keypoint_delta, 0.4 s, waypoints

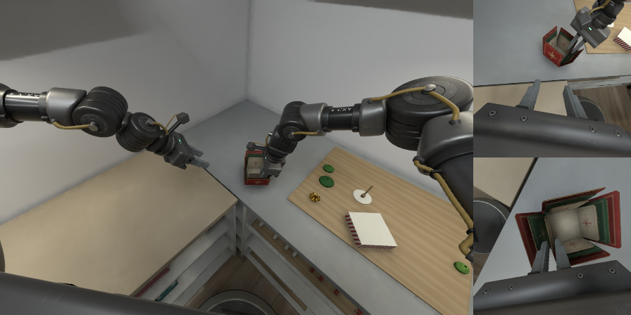R 105 554 436, -17 98 13, 2 -13 99, 13. L -113 426 396, 56 77 31, 47 0 -88, 45. Base. Camera 1425, 0 73 69, 100 0 0

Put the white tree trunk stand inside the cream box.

R510441495499499501500499501 L500500500 B500500500
